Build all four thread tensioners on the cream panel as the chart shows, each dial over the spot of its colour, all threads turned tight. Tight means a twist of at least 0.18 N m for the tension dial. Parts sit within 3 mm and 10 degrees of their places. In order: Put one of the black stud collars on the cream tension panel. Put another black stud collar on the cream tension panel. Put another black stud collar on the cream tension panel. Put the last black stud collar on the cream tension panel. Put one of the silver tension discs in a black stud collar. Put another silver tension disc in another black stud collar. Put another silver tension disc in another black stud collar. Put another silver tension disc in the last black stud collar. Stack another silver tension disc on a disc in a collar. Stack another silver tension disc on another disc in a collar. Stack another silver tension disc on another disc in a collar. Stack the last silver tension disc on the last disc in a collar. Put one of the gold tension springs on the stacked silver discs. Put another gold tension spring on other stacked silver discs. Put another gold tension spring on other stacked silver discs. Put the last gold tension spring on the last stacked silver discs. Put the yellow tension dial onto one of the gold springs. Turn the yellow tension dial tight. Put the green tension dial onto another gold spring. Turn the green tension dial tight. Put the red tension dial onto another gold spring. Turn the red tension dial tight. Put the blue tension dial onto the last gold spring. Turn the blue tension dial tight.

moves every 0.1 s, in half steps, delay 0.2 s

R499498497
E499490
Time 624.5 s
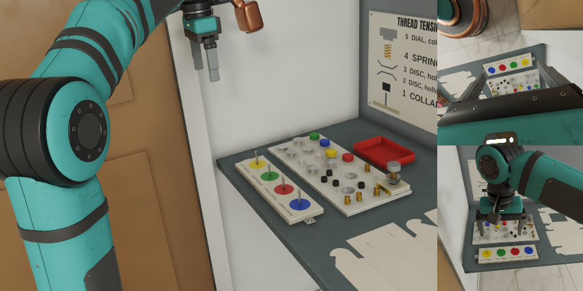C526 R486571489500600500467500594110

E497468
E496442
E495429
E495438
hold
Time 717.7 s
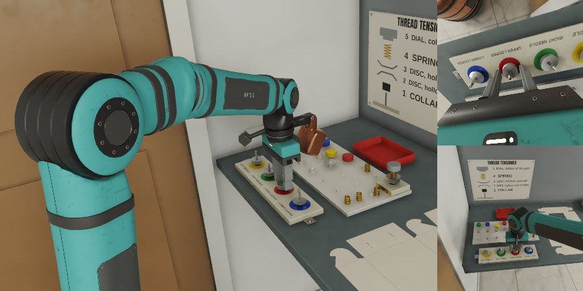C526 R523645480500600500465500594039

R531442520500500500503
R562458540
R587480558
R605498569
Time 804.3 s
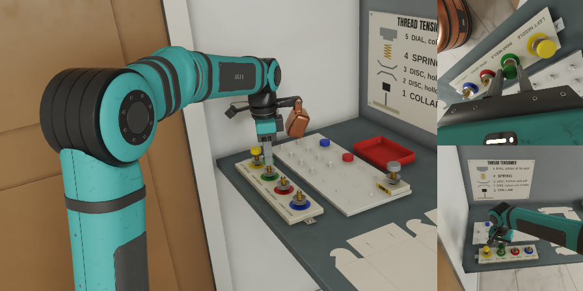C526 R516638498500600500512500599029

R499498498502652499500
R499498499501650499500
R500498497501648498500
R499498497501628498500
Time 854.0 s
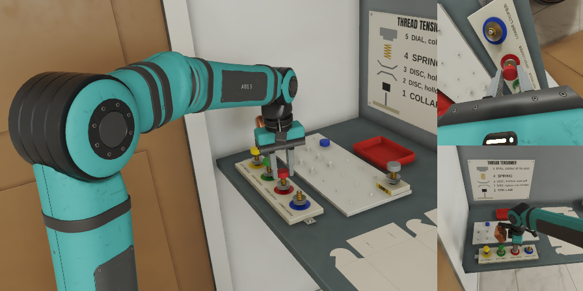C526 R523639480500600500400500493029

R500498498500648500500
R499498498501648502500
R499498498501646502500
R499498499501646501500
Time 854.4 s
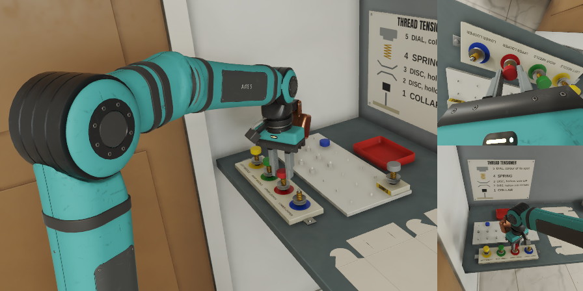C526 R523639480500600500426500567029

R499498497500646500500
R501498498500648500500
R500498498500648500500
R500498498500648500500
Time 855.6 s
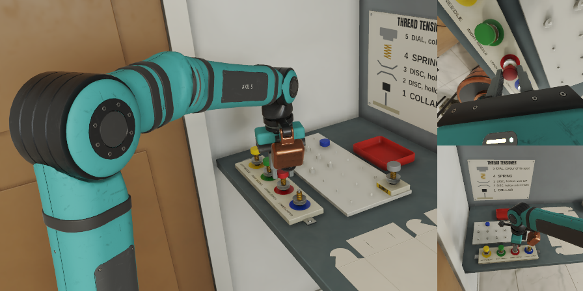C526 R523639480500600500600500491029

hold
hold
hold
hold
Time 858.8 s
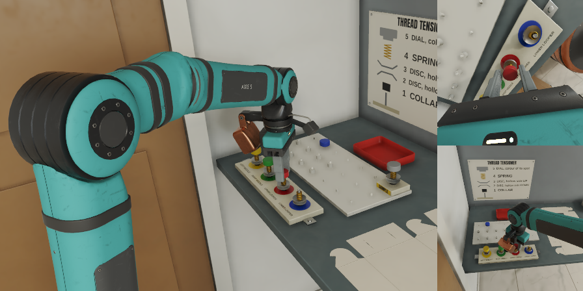C526 R523639480501600500469500405037

R498498498500448500500
R498496498500508500500
R498498498500570500500
R498498498500612500500
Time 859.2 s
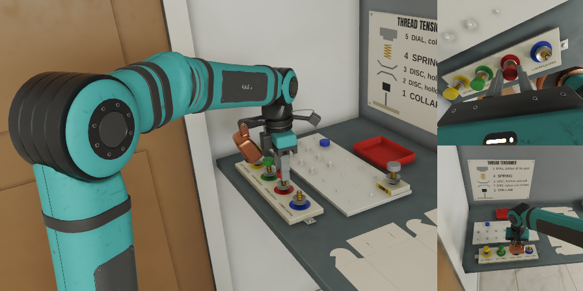C526 R523639480500600500520500402029

R498498498500634502493
R498498498500644502504
R499498498501646502500
R499498498500648500500
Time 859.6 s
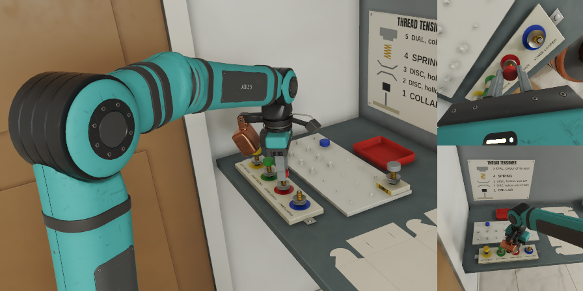C526 R523639480500600500455500411029

R499498498500648500500
R498498499500648500500
R498498499500646500500
R498498499502646501500
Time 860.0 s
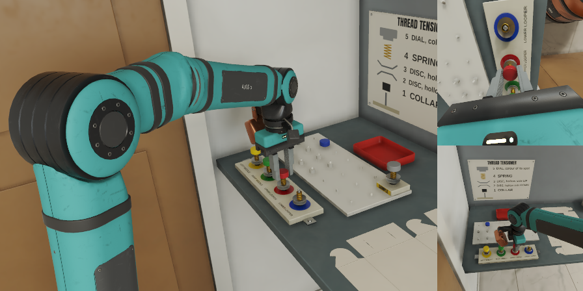C526 R523639480500600500408500462029

R498498498502646500500
R500498498502648500500
R499498498500648500500
R499498498500648500500
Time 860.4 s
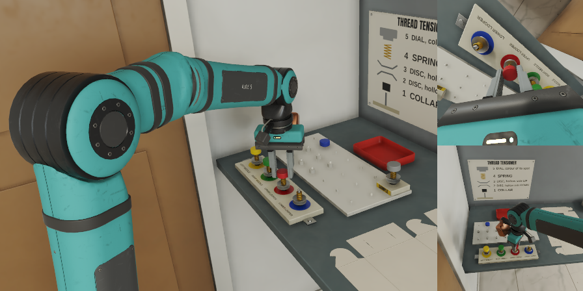C526 R523639480500600500408500540029

R499498498500648500500
R498498499502648501500
R501498498502648501500
R500498498502648500500
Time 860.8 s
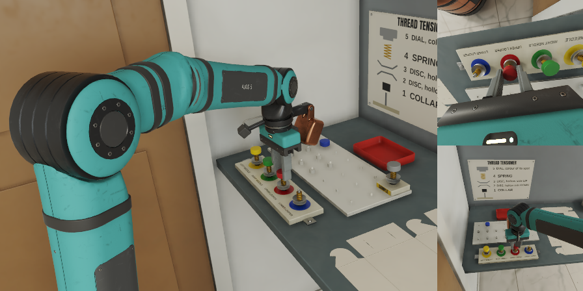C526 R523639480500600500466500594029

R500498498500648500500
R500498498500646500500
R499498498500646500500
R499498498500646500500
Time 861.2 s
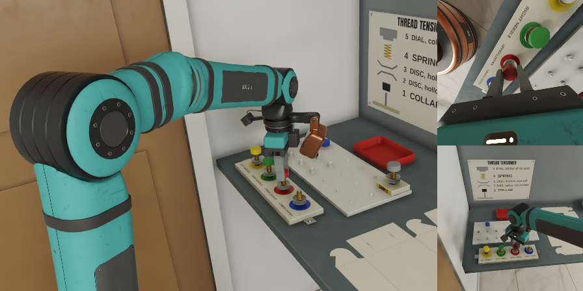C526 R523639480500600500553500585029

R500498497500648500500
R500498497500648500500
R499498497500636500500
R498498498500616500500
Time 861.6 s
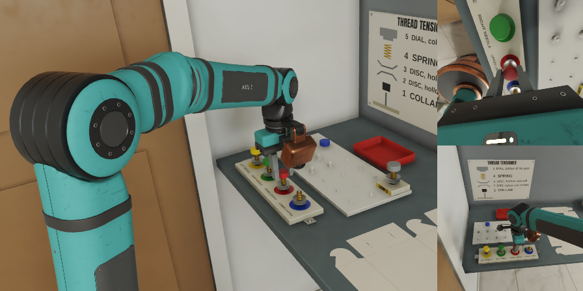C526 R523639480500600500595500530029

R500496498500582500500
hold
R499496498500520500500
hold
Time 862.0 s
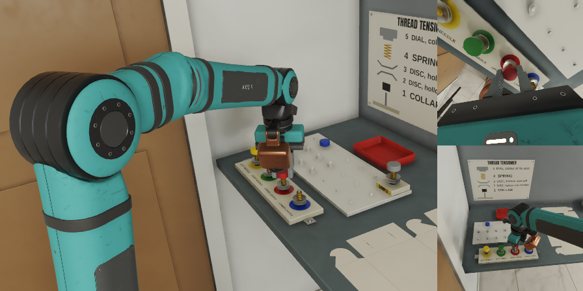C526 R523639480500600500595500470029

hold
hold
R499496498500474500510
R499496498500444500509
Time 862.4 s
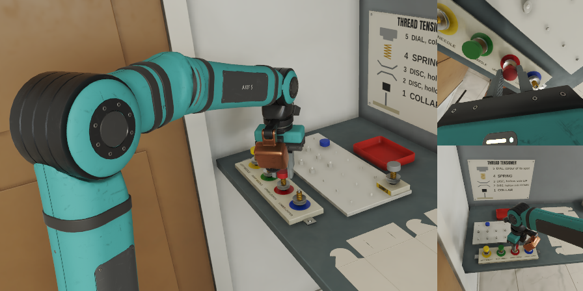C526 R523639480500600500594500465029

R499498496500404500500
R499498496500378498500
R498498496500360498500
R498498498500354498500
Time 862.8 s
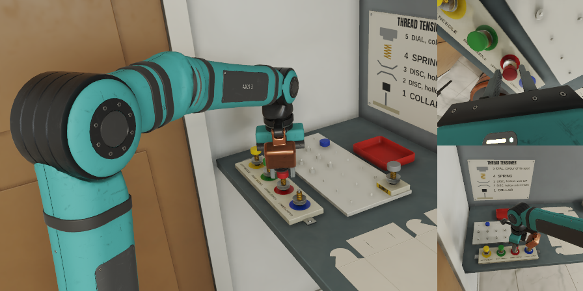C526 R523639480500600500600500506038

R499498498500350500500
R499498497500350500500
R500496497500350500500
R499496498500350500500
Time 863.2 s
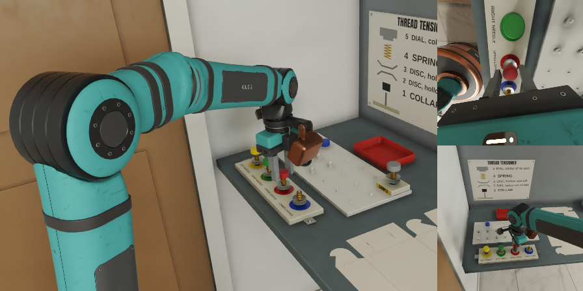C526 R523639480500600500572500569038

R499496498500350500500
R499498498500350500500
R500498498502350500500
R498498498502350500500
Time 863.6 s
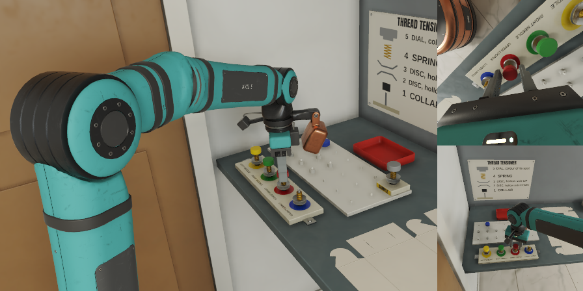C526 R523639480500600499498501600038

R499496497502348501500
R499496497500348500500
R499496499500350500500
R499498498500350500500
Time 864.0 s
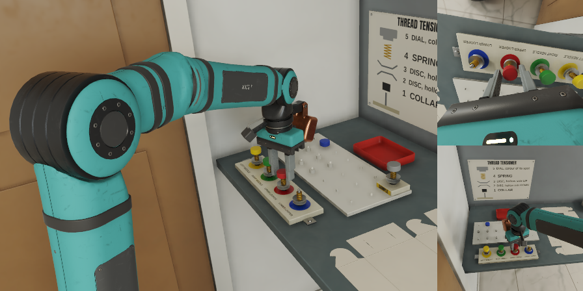C526 R523639480500600500425500566038

R499498498500350500500
R500498498500350500500
R500496498500350500500
R498496498500350500500
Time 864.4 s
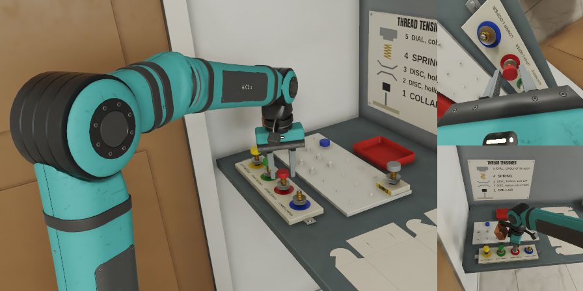C526 R523639480500600500400500490038

R499496497500350500500
R500498497500350500500
R499498499500352500500
R499498498500368500500
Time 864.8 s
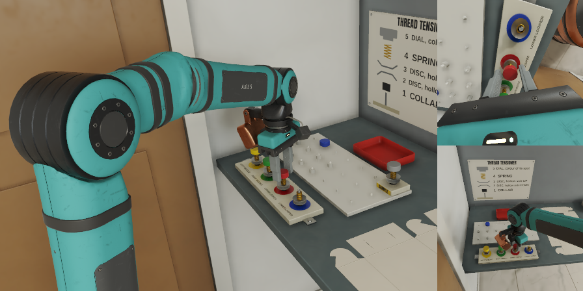C526 R523639480500600500440500420038

R499498498500396500483
R500496498500454500500
R498496498500514500500
R498496498500574500500
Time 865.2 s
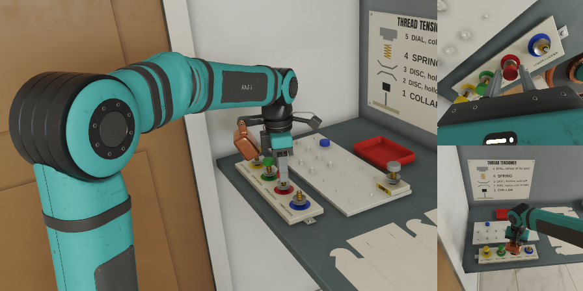C526 R523639480500600500505500400029

R498496498500614500500
R498496498500638500500
R500496498500648500500
R499496498501652502500
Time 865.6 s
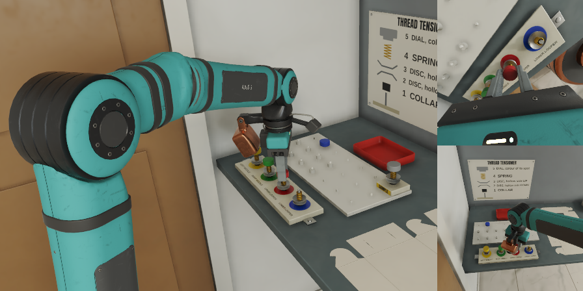C526 R523639480500600500468500405029

R499496498501652502500
R499496499501652501500
R498496499500652500500
R498496499500652500500
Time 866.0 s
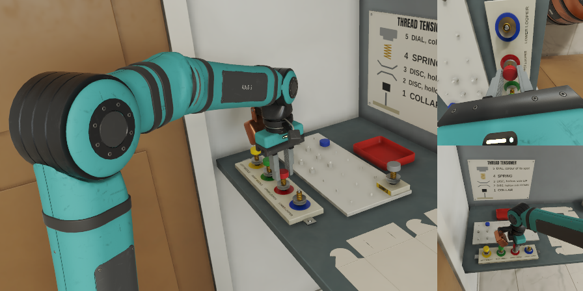C526 R523639480500600500409500459029

R498496498500652500500
R500496498502652500500
R499496498502652499500
R499496498502652499500
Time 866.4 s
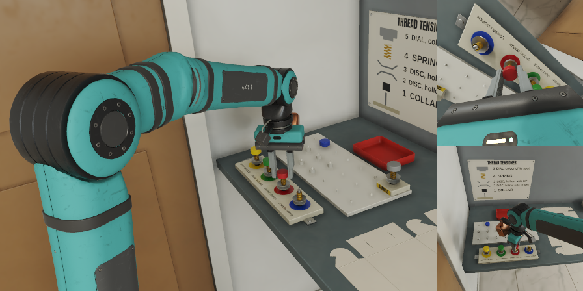C526 R523639480500600500408500540029

R499496499500652500500
R498496499500652500500
R501496498500652500500
R500496498502652500500
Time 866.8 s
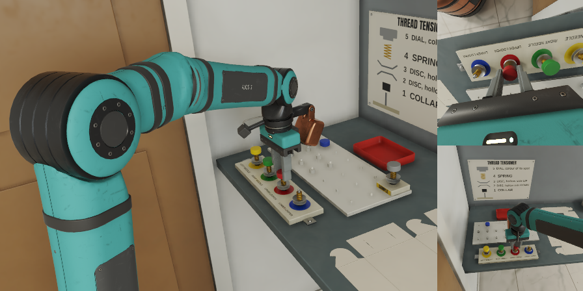C526 R523639480500600500478500598029

R500496498502654500500
R500496498502654500500
R499496498500650500500
R500496497500636500500
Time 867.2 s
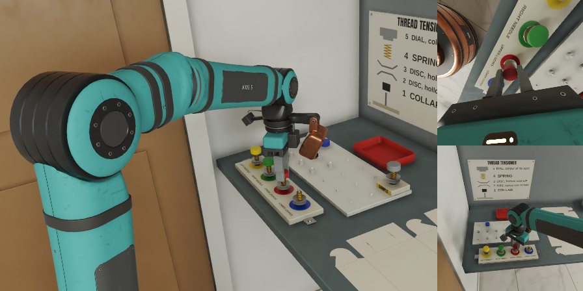C526 R523640480500600500558500581029

R500496497500616500500
R499496497500590500500
R499496497501566498500
R499496498501542498500
